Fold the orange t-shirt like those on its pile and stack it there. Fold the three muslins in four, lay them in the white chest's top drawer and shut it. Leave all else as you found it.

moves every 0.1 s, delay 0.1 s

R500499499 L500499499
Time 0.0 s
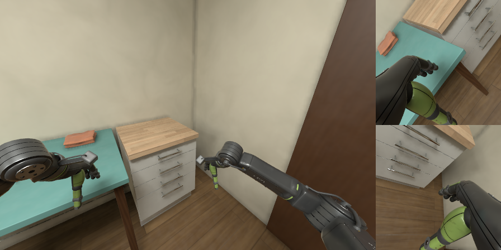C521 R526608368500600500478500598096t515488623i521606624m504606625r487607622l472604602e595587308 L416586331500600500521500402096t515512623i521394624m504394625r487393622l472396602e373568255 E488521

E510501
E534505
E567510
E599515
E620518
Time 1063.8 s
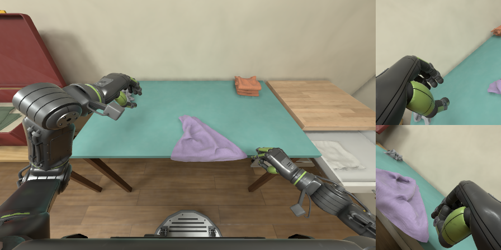C548 R568620316464575556459433562000t522544580i518546624m506543575r490540566l478539560e624577209 L455564341513585551478553418029t515475624i521431625m504431625r487431622l472429609e397596285 E500548

R498501500i499502501
Ri499502501
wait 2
Rt499501501i500503501
Rt499500513i499515504m499500508r500499503
Rt497486535i500535505m499506527r500497518l501498510
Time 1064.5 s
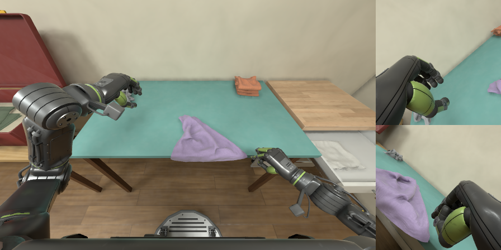C548 R568620316464575556459433562000t521544581i517547624m506543575r490540566l478539560e624578209 L455564341513585551478553418029t515475624i521431625m504431625r487431622l472429609e397596285 E500548

Rt495459542i501544502m498538547r498519546l499506534
Rt495447529i501539498m499560541r498552552l495535547
Rt497460511i502523497m500554523r498567535l494563533
Rt499478499i503515496m499532504l496554512
Rt500491499m499512500l499532496
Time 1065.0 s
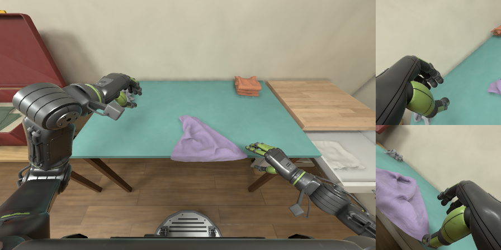C548 R568620316464575556459433562084t515497625i518597627m505595626r488582623l474569609e624578209 L455564341513585551478553418029t515475624i521431625m504431625r487431622l472429609e397596285 E500548

Rr500508499l500512495
Rm499502500l499508496
Rt500513501i500490500m500488500r500488500l500490504 L500503497501500500500t500513500i500487500m500487500r500489500l500487500
R500501499502501501500t499514501r500488500l500491504 L502507493502500499500
R500501498t500514501i500490500m500489500r500489500 L502507494r500489500
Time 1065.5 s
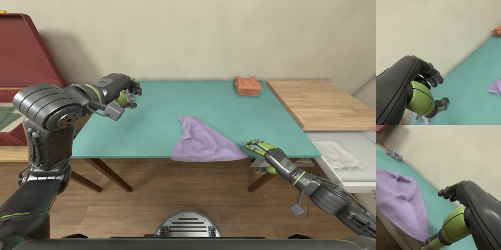C548 R568620316464575556459433562096t516489623i521602625m504606626r488607622l472603603e624578209 L455564341513585551478553418029t515475624i521431625m504431625r487431622l472429609e397596284 E500548

R499499499501500501500t500512500i500491499m500489500r500489500l500492502
R499499500t500506500i500490500m500489500r500488500l500491502 Lr500497500
Rt500506500i500496500m500489500r500490500
Rt500504500i500496500m500495500
Rt500503500m500500499
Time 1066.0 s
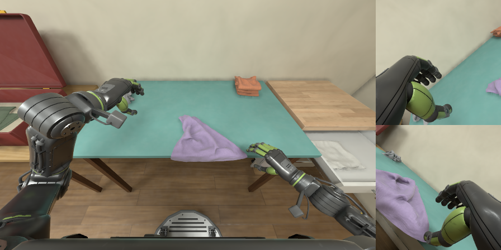C548 R568621315463573557460432561061t515508624i521584626m504585626r488584622l472585609e622580208 L456566339514584553478554419055t515488624i521418625m504418625r487418622l472416609e396598282 E500548

Rt500508500i500494500m500500499
Rt500502500i500499500m500498500 L499500500
Rt500508499i500496500m500496500
Rt500497500i500501500m500499500
Ri500501500
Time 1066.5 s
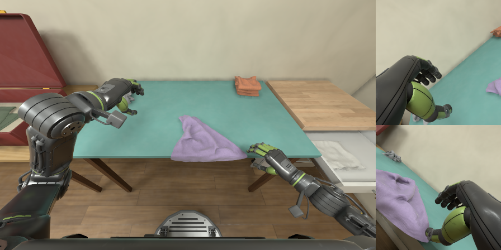C548 R568621315463573557460432561049t515516624i521580625m504581625r488583622l472584610e622580208 L456566339514584552478554419055t515488624i521418625m504418625r487418622l472416609e396598282 E500548

hold
L499501501
R500500499501500500500 L499507505501501500500
R500501499502500501500 L500515510502501500500
R500502499503501502500 L501523514504500499500
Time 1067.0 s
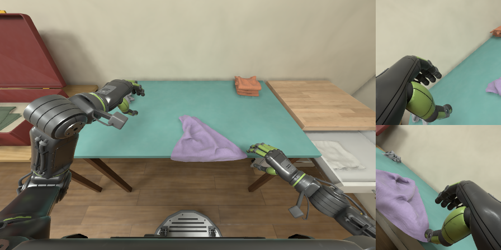C548 R568621315463572558461431561055t515512624i521581625m504582625r488583622l472584610e622580207 L456569341515583553477555420055t515488624i521418625m504418625r487418622l472416609e396600281 E500548

R500502498503501502500 L503529515505500499500
R501503498503501502500 L503532513506501499500
R501503498504500502500 L504532510506501498500
R501503499504501503500 L504531506506501498500
R501504499504501503500 L505531502507502498500
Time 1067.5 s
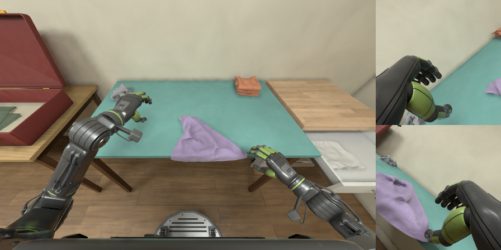C548 R568623315461567563464425556055t515512624i521582625m504582625r488583622l472584610e618586204 L458585348517578561478563425055t515488624i521418625m504418625r487418622l472416609e398611266 E500548

R501504498504501502500 L505532498507502498500
R501504498504501502500 L506532495508502497500
R501504499505502503500 L507532490509502497500
R501505499505502503500 L507532486509502497500
R501505499505501503500 L508531484509502497500
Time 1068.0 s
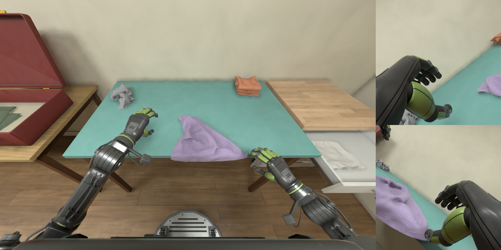C548 R569625314459559570470419551055t515512624i521582625m504582625r488583622l472584610e611594200 L462602346523567571479574437055t515488624i521418625m504418625r487418622l472416609e403621244 E500548

R501505499506501503500 L508529482509503497500
R501505500506501503500 L509526480508503497500
R501505501505501503500 L510523478507503497500
R500504501505501503500 L511521475507503497500
R500504500506501504500 L511520473507502497500
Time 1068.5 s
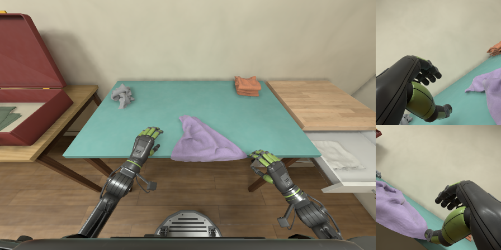C548 R570627314457548576476412542055t515512624i521582625m504582625r488583622l472584610e603601199 L467616335530553579480585450055t515488624i521418625m504418625r487418622l472416609e413624220 E500548

R500505500506501504500 L512520474508502496500
R501506501507501504500 L512521477509503496500
R500509502508501504500 L513522481510502496500
R500512503509501505500 L513524484511502495500
R500515505511500506500 L513526487513502494500
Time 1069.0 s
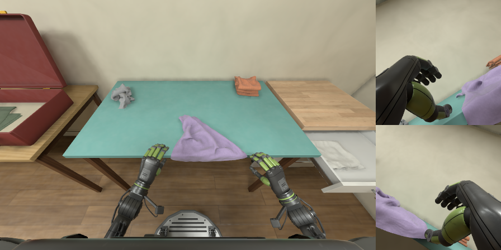C548 R570631315456533583484406529055t515512624i521582625m504582625r488583622l472584610e595609200 L474628322536536586485593467055t515488624i521418625m504418625r487418622l472416609e427623204 E500548

R500518507511500506500 L513526490514502493500e519507508
R500516507509501505500 L511521493512501494500e509508513
R499511505507501504500 L507514496508501496500e500506513
R499505502 L503506499504501498500e498503508
R499501501501500500500 Le499501504
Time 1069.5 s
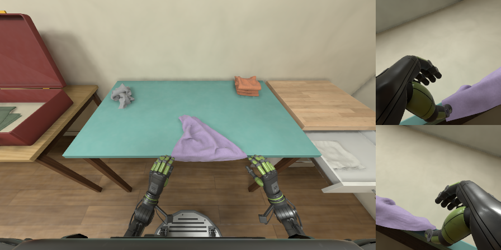C548 R570638317454514588494401512055t515512624i521582625m504582625r488583622l472584610e586620209 L480638317540514591494599487055t515488624i521418625m504418625r487418622l472416609e435626207 E500548

R499500501 L499500501500500500500
hold
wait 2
L500500502
R499500502 L500501503
hold
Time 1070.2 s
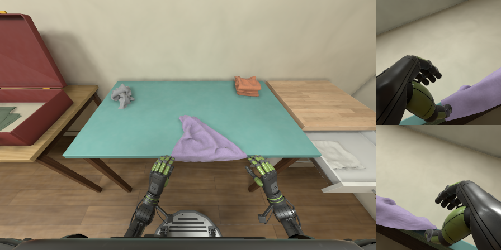C548 R570638317454513588494401512055t515512624i521582625m504582625r488583622l472584610e586620210 L480638318540514591494599488055t515488624i521418625m504418625r487418622l472416609e435626208 E500548

hold
hold
R499501502501500501500 L499504501502500499500t500504500i500496500m500496500r500496500l500496500
R498504504503500502500 L500508502505500497500e498505514
R498506507504500502500 L500511505507501496500e496508522
R497507509504500502500 L500514506508501496500e497509527
